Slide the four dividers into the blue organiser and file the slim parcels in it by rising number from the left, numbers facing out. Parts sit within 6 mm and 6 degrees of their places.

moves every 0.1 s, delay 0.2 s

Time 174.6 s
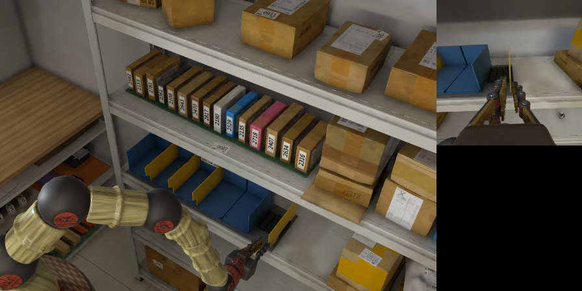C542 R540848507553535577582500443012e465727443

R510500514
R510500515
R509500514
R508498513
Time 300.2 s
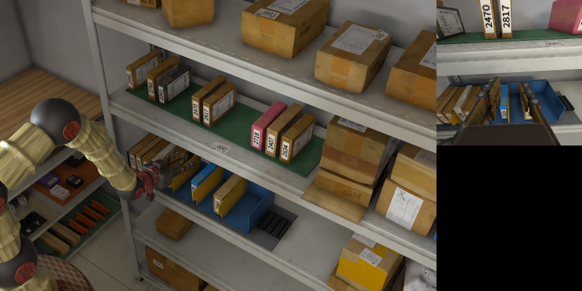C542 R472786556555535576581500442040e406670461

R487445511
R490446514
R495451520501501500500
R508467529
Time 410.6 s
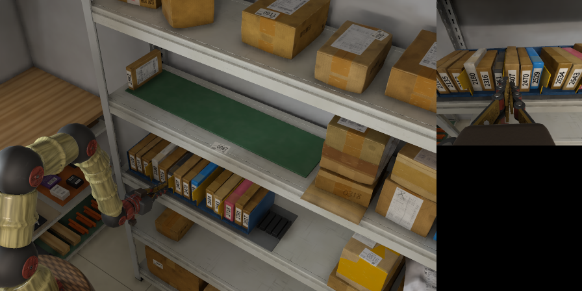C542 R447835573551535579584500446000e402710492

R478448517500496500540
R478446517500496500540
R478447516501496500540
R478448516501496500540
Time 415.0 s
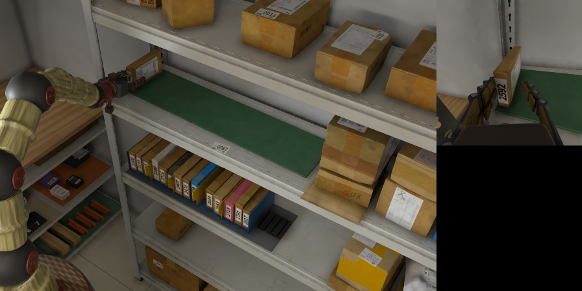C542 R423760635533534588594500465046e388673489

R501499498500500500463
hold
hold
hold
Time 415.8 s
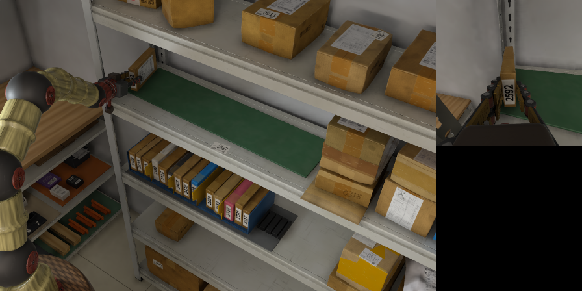C542 R422760634533534588594500465027e387672488

R484490451
R482492447
R481494447
R481495448
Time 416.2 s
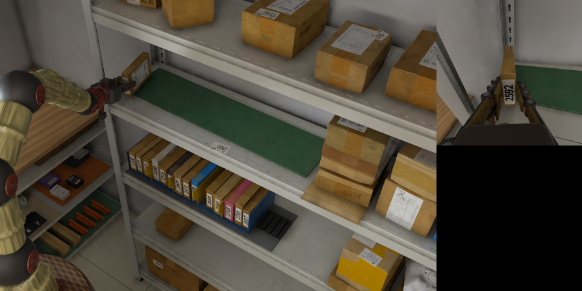C542 R416757618532534588594500466027e384664474

R481495448500502500500
R477495449500506500500e486487470
R474497450500510500500e483489475
R471499451499513500500
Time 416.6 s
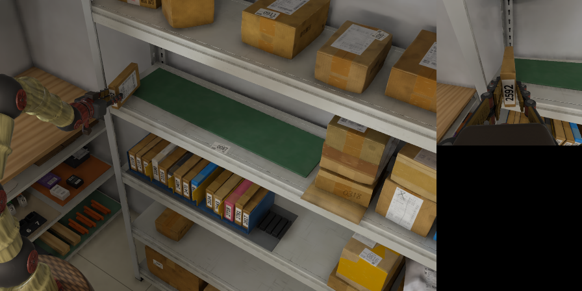C542 R408755596534534588593500464027e379656459

R474502452499514500500
R489515455499512500500
R506528460500508500500
R521537468
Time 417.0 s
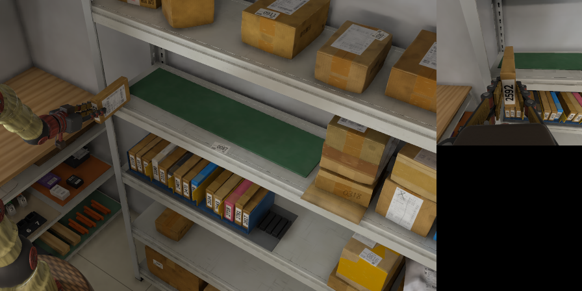C542 R397756576549535580585500448027e372653452

R529540474
R532541477500501500500
R530541477
R529541477
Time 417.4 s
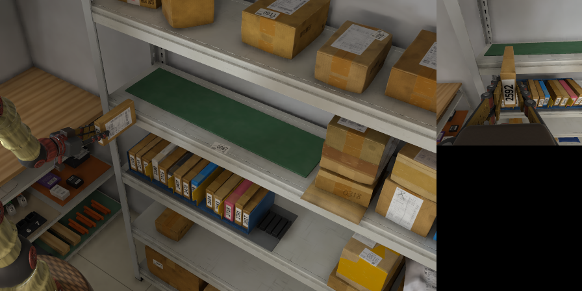C542 R407775562553535577583500444027e375660456

R530540476
R531540476
R531541477
R530541477
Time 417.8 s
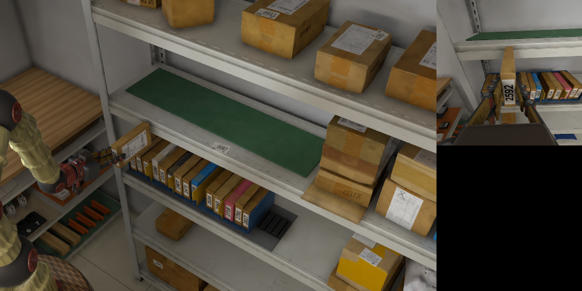C542 R418791554553535577583500444027e381670464

R530541477
R530540477
R531540477
R531541477
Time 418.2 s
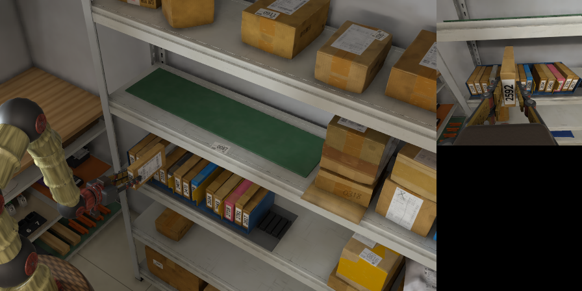C542 R431809545553535577583500444027e391684472

R531541477
R531541477
R531540477
R530539477
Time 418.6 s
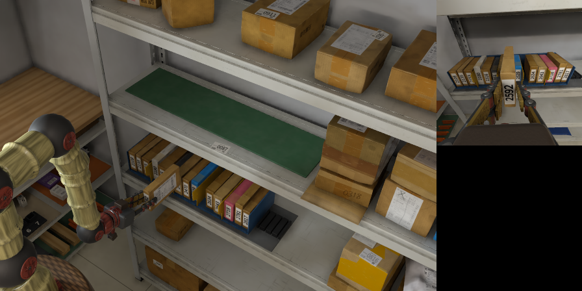C542 R445829535553535577583500444027e406700475

R528537478
R523530482
R517522486e525524501
R509510493
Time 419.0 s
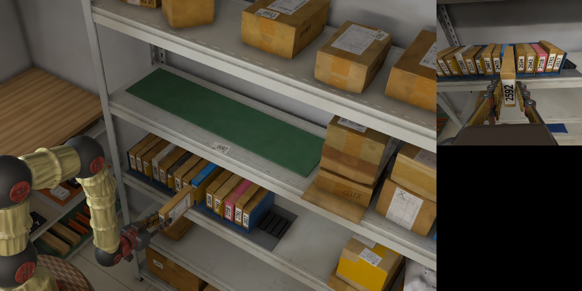C542 R457845527553535577583500444027e420716473

R503503497
hold
hold
hold
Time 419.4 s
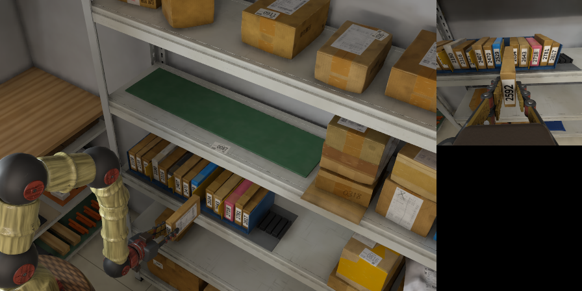C542 R459849525553536577582500443027e424719473

hold
R500497499
hold
hold
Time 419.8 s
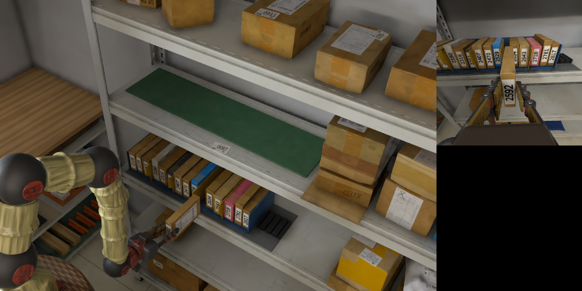C542 R459848525553536577582500443027e424719473

hold
R504499507501498499500
R508501516501497499500
R509501519
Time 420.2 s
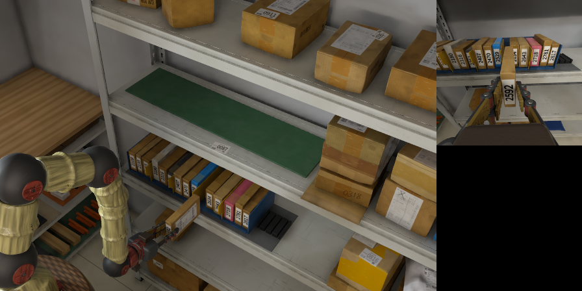C542 R459848526552535578583500444027e424720473

R506499517500498500500
R504497516500498500500
R504498515500498500500
R508498516
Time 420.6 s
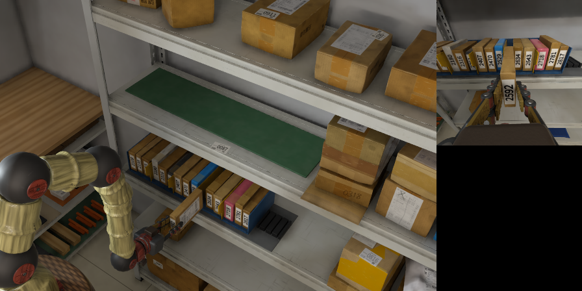C542 R463849534550535579585500447027e425720475

R511499519
R515501523
R518503527501500500500
R519503528
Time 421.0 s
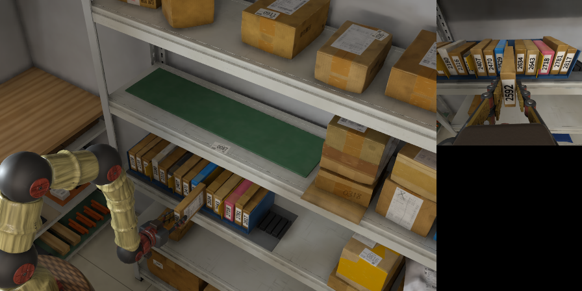C542 R468850543550535579584499446027e425722478

R518503527500501500500
R515502522
R512502517500500500510
R506501507500500500506
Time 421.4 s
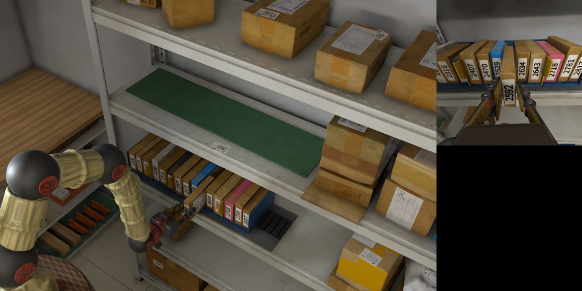C542 R475852555552535578584500445027e426725482

R502499501
hold
R500499498
hold
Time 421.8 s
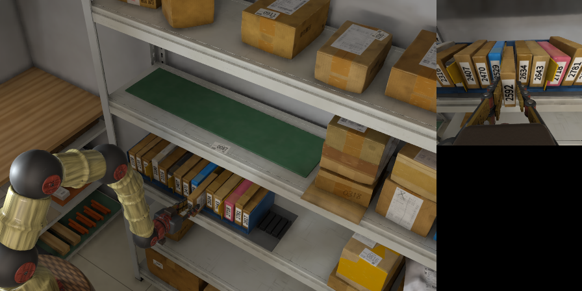C542 R477853557552535578584500445032e427726483

R499499497
R494498490
R489498481
R488498477500501500500
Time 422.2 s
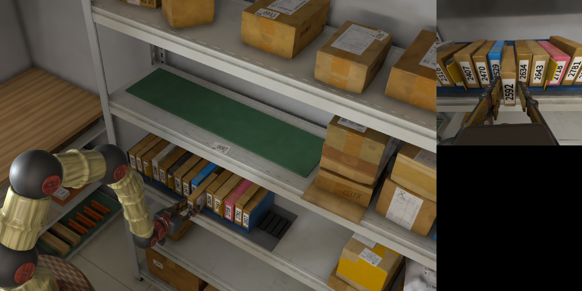C542 R476853555552535578584500445033e427726483

R492498479500502500500
R496498487500502500500
hold
R500499499
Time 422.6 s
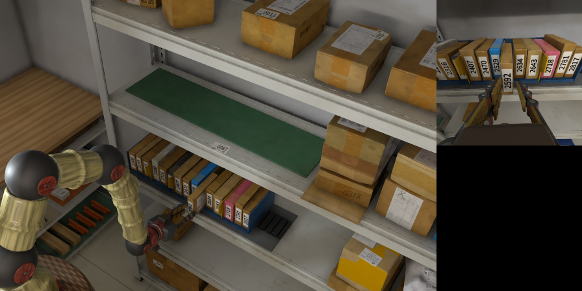C542 R472852547553535577582500443033e426725481

R500499499500500500467
hold
hold
hold
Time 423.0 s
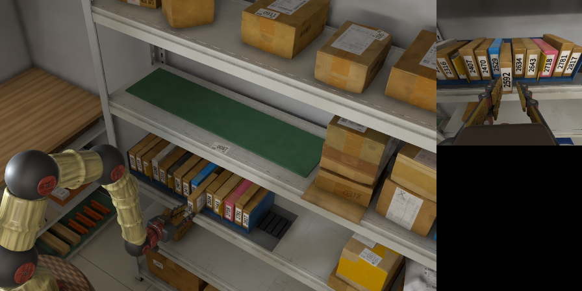C542 R472853548553535577582499443033e425725481

hold
hold
hold
hold
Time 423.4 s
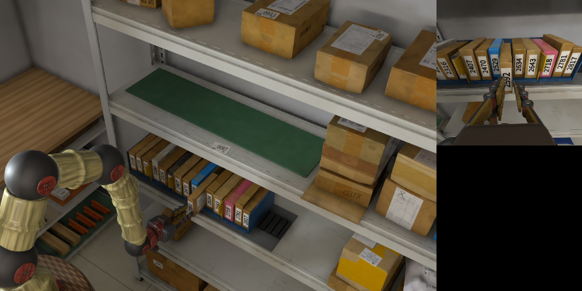C542 R472852548553535577582499443012e425725481

hold
hold
hold
hold
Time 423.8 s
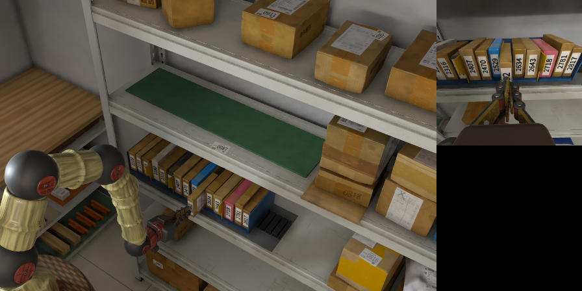C542 R472852548553535577582499443000e425725481

R504498506
R509498513
R514498519
R516499521
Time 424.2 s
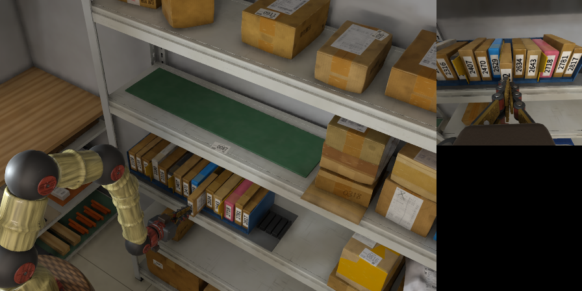C542 R474852550553535577582499443000e426725482

R516498522
R515498521
R513497517
R509498511
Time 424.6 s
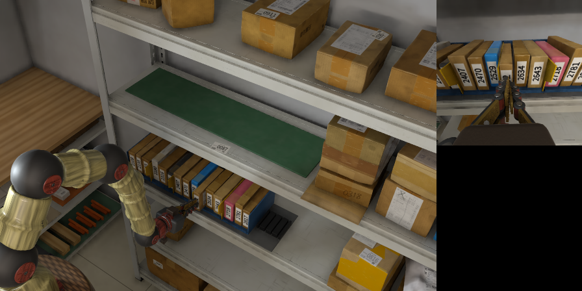C542 R482853561553535577582499443000e427727485

R505497505
R500498499
R493497489
R486496478501500500540
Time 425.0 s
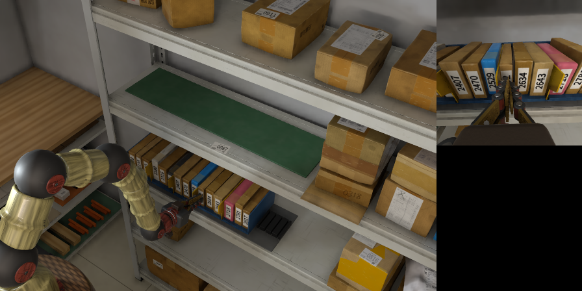C542 R483853563553535577582499443000e428728485

R477494467501500500540
R469493462500500500540
R461491464500500500540
R456491468501500500540
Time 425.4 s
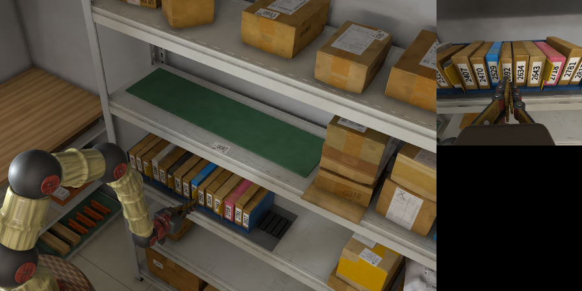C542 R474851551553535577582500443000e425723482

R454491471501500500540
R456491472500500500540
R465491477500500499540
R475494483501500499540
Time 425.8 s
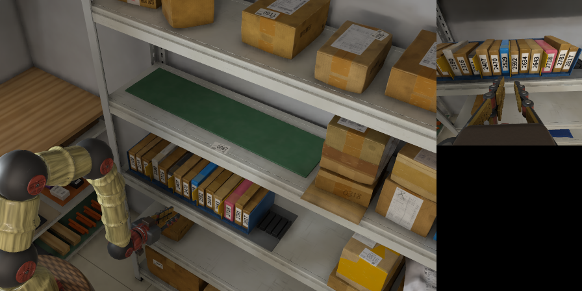C542 R455847539553536577582500443030e416718481

R487496491501500500540
R496498496501500500540
R500498499500499500540
R500499499500499500540
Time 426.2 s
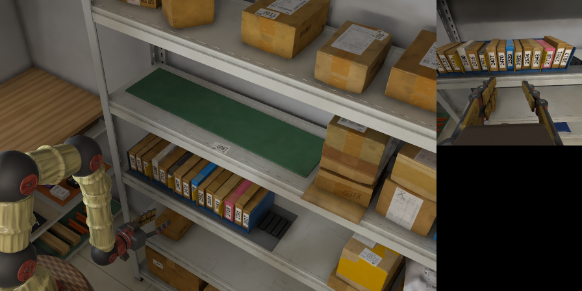C542 R449846535553535577582500443066e412717481

R500498499500500500540
hold
hold
hold
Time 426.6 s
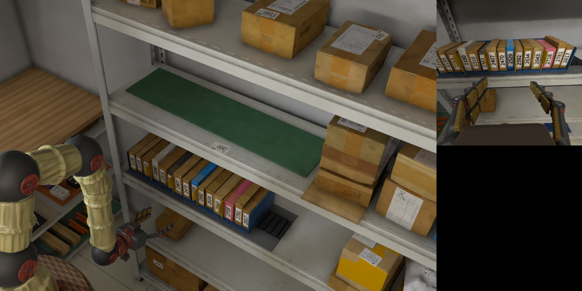C542 R449846535553535577582500443101e412717481

hold
hold
hold
hold
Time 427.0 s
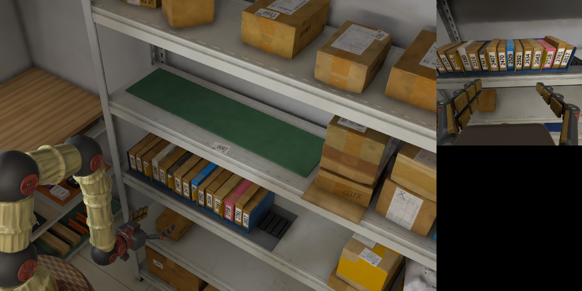C542 R449846535553535577582500443115e412717481

hold
hold
hold
hold
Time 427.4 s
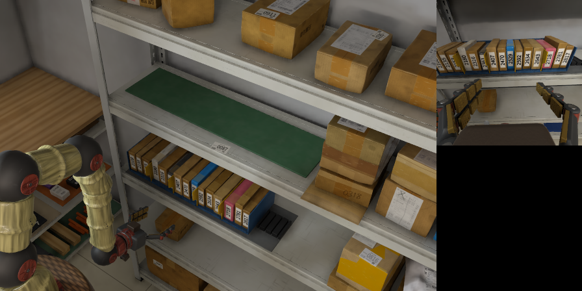C542 R448846535553535577582500443115e412717481

hold
hold
hold
hold
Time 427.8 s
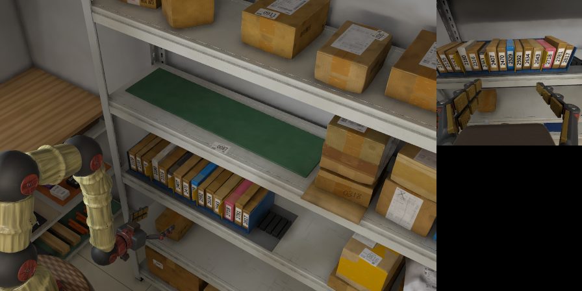C542 R448846535553535577582500443115e412717481

done
